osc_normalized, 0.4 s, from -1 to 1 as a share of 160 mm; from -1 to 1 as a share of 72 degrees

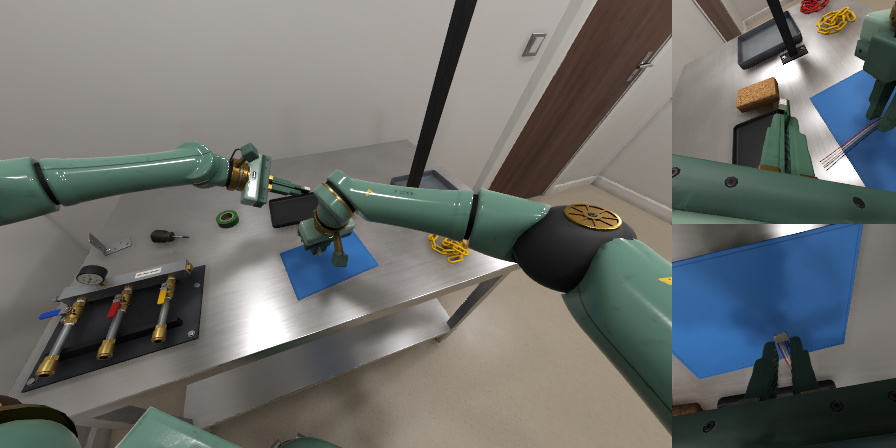R 513 164 850, 16 30 -94, -71 70 10, 14. L 596 250 949, 50 -71 -49, -82 -21 -54, 2. Camera 185 24 1282, 68 20 -70, 28 -96 0

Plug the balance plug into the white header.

[0.466, -0.210, 0.228, 0.184, 0.062, -0.285, 0.84, 0.000, 0.000, 0.000, 0.000, 0.000, 0.000, 1.00]
